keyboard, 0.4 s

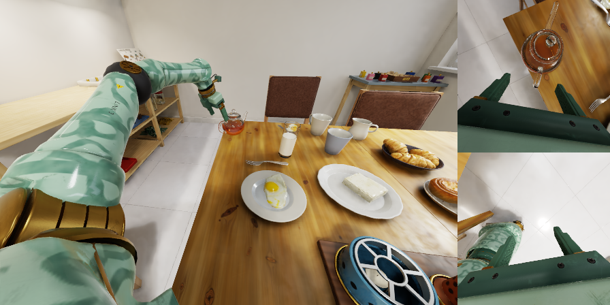R 399 323 -267, 0 100 0, 75 0 -66, 78. L -48 284 692, 29 92 28, 69 0 -72, 92. Base. Head 48 36. Camera 406, 0 59 81, 100 0 0

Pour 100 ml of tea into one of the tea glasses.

L> d3 f1 w4
